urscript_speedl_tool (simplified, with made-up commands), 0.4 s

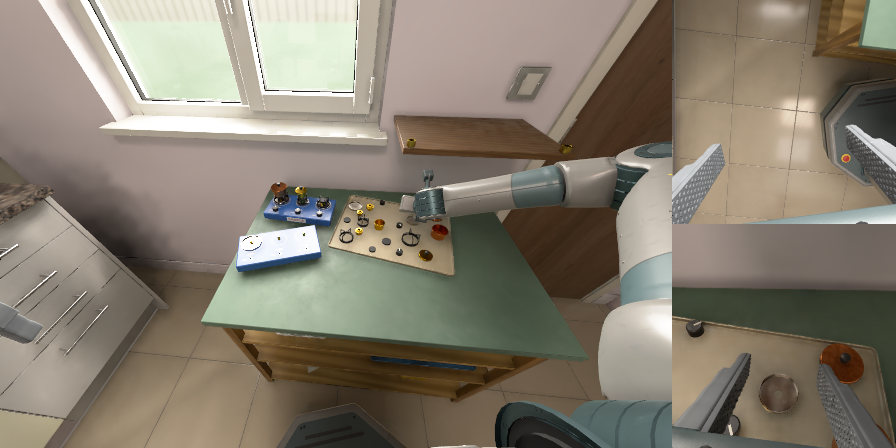R 288 515 615, 21 67 71, 96 0 -29, 70. L -505 328 113, 0 100 0, 99 0 17, 128. Base. Head -10 43. Camera 1353, 0 69 73, 100 0 0

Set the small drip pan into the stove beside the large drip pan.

right: speedl(in_tool([-0.050, -0.001, 0.031, 0.00, 0.00, 0.00]), a=5)
right: rq_move(133)
left: speedl(in_tool([0.000, 0.000, 0.000, 0.00, 0.00, 0.00]), a=5)
left: rq_move(0)
set_base([0.000, 0.000, 0.000])
set_head([0.00, 0.00])
